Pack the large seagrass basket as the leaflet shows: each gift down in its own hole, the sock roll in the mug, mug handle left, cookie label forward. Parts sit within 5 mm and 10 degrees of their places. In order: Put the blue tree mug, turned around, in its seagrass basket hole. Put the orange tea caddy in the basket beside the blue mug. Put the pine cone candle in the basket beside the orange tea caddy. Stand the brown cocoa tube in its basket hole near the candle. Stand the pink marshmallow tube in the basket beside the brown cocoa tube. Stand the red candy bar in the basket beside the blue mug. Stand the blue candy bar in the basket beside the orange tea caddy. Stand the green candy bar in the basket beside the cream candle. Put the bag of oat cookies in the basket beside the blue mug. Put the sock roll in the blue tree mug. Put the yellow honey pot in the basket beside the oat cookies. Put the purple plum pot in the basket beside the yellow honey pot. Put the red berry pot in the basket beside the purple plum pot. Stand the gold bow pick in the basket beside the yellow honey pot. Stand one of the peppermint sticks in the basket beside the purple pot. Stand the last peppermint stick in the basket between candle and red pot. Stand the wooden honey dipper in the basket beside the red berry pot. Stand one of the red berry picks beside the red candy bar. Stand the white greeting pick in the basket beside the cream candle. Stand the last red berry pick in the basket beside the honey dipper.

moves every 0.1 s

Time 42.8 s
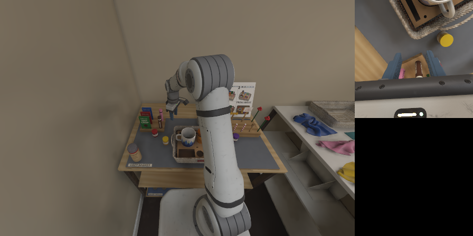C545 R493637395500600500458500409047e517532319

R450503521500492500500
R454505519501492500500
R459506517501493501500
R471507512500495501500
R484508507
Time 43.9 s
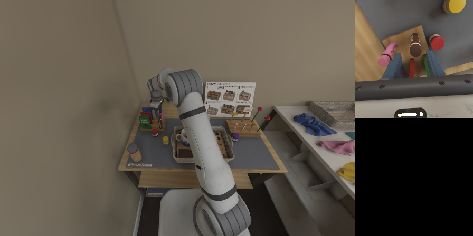C545 R469641405500600500470500405047e504545329

R499511497501499500500
R499518497
R500522498
R500521499
R500515500
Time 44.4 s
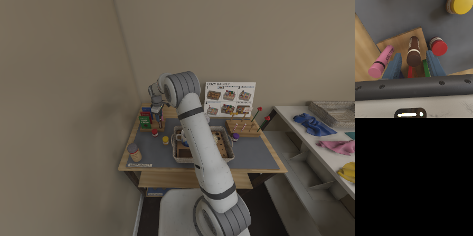C545 R469650405500600500471500404047e503547331

R500507499
R500502499
hold
R500500500500500500460
R500500500500500500460
R500499500500500500460
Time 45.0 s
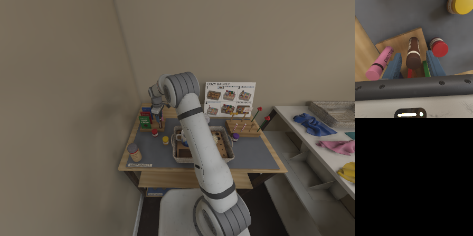C545 R469652404500600500471500404042e503548332

hold
R500500500500500500462
hold
hold
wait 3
R500493500
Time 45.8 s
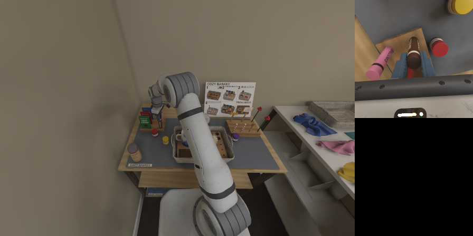C545 R468652405500600500471500404024e503548332

R500485500
R500477500
R502474500
R507476501
R515480502
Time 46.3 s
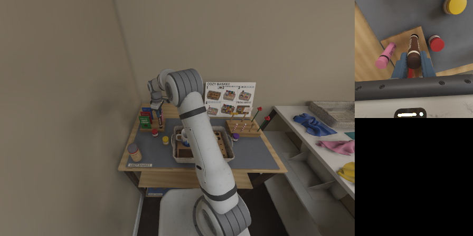C545 R470641405500600501471501404024e505544328

R530481503
R543479503
R551478501
R554480499
R555483498
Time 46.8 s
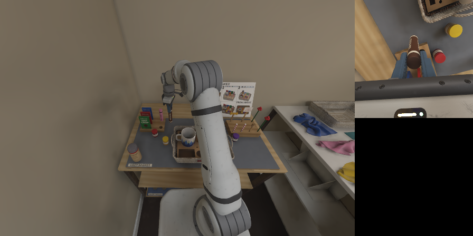C545 R492631405499600501471500404024e517536324

R556485497499500499500
R556486495
R556488492
R556489490
R557490489
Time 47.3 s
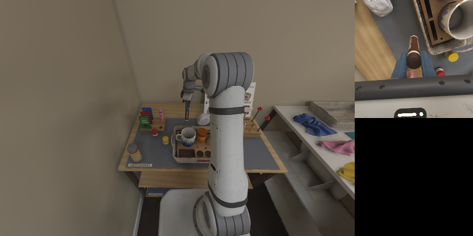C545 R521624401500600500471500404024e530529317

R556492487
R556494486
R555496484
R555498482
R554501480
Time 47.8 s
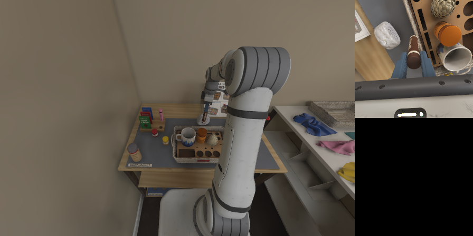C545 R550621393500600500471500404024e541525309

R553505478
R548512478
R541518480
R526524486
R512526493
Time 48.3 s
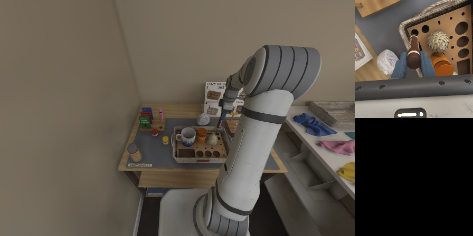C545 R573629382500600500471500404024e549524306

R503523498
R501517500500500500500
R500510499
hold
hold
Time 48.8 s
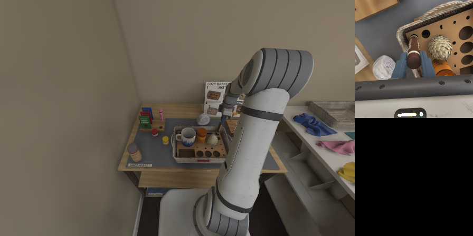C545 R574637382500600500471500404024e550526309

hold
R499502500
R498506500
R499508500
R500508500
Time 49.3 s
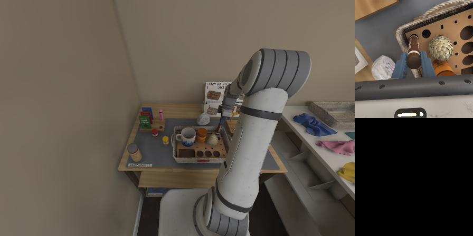C545 R573639382500600500471500404024e550527310

R500507500
R499506500
hold
hold
hold
R500504499
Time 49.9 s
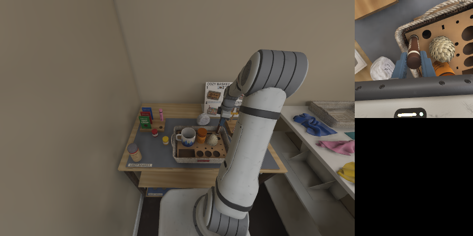C545 R573641382500600500471500404024e551527312

R500509499
R500513500
R500515500
R500513500
R500510500
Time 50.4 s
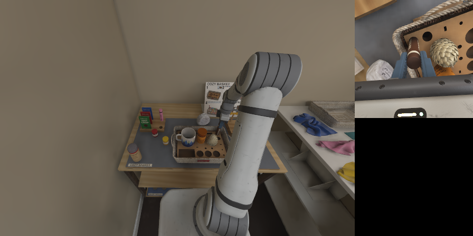C545 R573647382500600500471500404024e552529315

R500506500
R500504500500500500510
hold
hold
hold
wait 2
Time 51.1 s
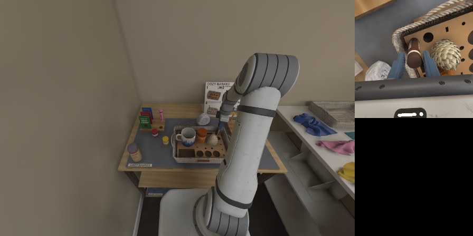C545 R573650382500600500471500404034e552530316

R500493499
R500486499
R500480500
R497478502500499500513
R487480506500495500500
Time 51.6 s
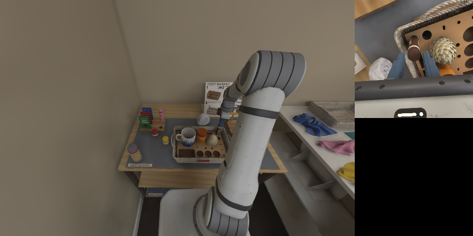C545 R573642382500600500471500404034e550528312

R475484510500491500500
R462489515500487500500
R453494518500483500500
R449498520500482500500
R449499521500482501500
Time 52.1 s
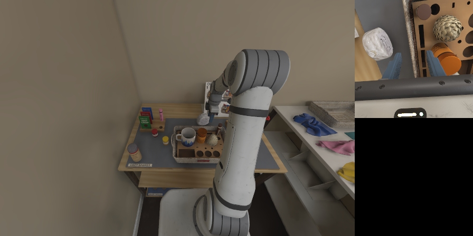C545 R553637390501600500496500400047e542528314

R449500520500481501500
R448500520500481501500
R448500520500482500500
R448501521500482500500
R449501521500482501500
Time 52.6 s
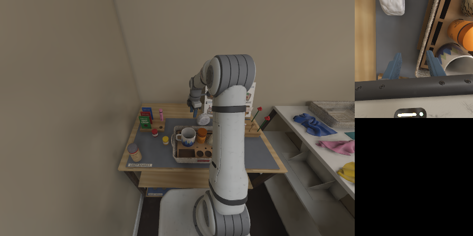C545 R526637402501600500530500404047e531533322

R449501520500482501500
R449500520500482500500
R448500520501481500500
R448500520501481501500
R448500520500482501500
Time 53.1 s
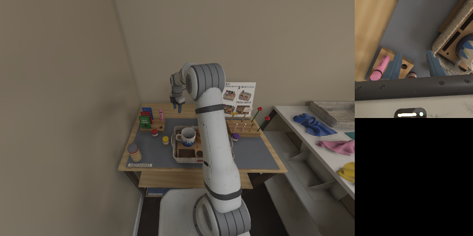C545 R499637413500600500560500420047e519541331

R449500520500482500500
R449501521500482500500
R452503519500483501500
R458505516500485501500
R471507511501490500500
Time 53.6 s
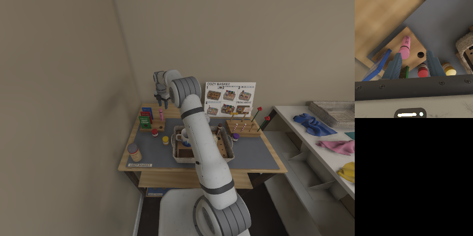C545 R473638423500600499582500442047e505557340

R484507506501494500500
R494504502
hold
R500500500
hold
R500501500
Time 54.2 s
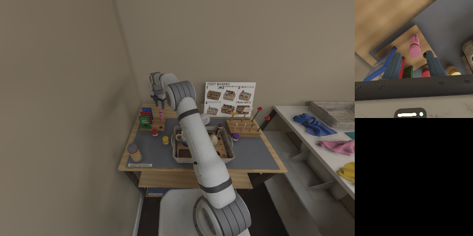C545 R469640425500600500585500447047e503560342

R500505499
R501511498
R501518498
R501523499
R500521499
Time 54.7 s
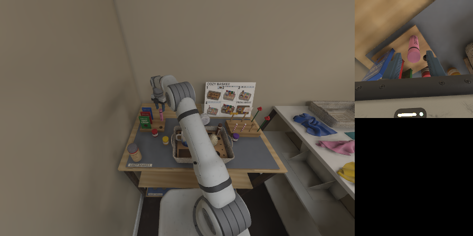C545 R469647425500600500585500447047e503562343

R500515499
R500507500
R500503500
hold
R500500499500500500460
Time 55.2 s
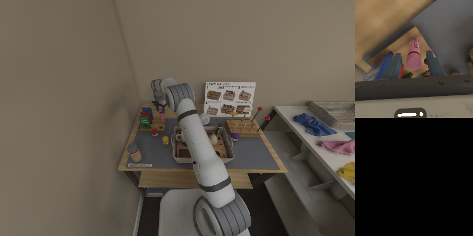C545 R469652425500600500585500447047e502563344

R500499499500500500460
R500499500500500500460
R500499500500500500460
hold
hold
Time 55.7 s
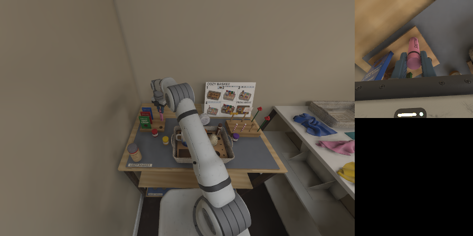C545 R469652425500600500585500447024e502563343

hold
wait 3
R500493500
R500485500
R500477500
R501474499
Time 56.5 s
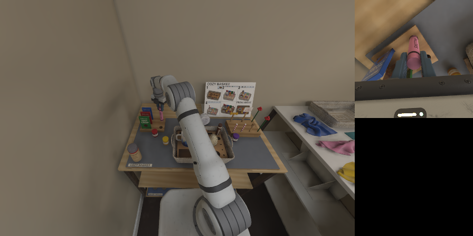C545 R469645425500600500585500447024e503561342

R506477497
R514482494
R528483487
R539482481
R547481477
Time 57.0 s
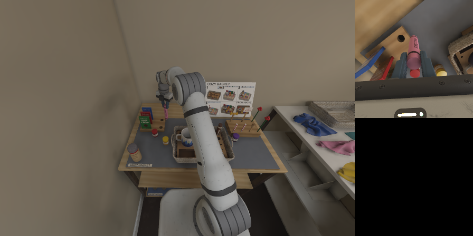C545 R482635418500600501585501447024e509550336

R549482476499500500500
R549482476
R550483476
R550483475
R550483476
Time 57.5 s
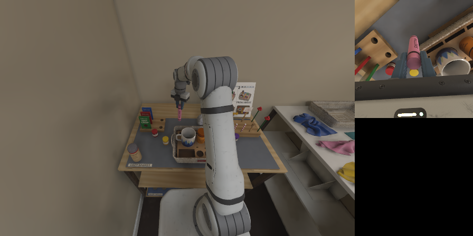C545 R506627406499600500585501447024e523534322

R550483476
R550483476
R550483476
R550484476
R550484476
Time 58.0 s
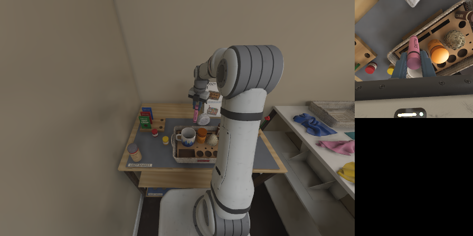C545 R534618392499600500585501447024e534524308

R550484476
R550484476
R551485476
R551487476
R550490476
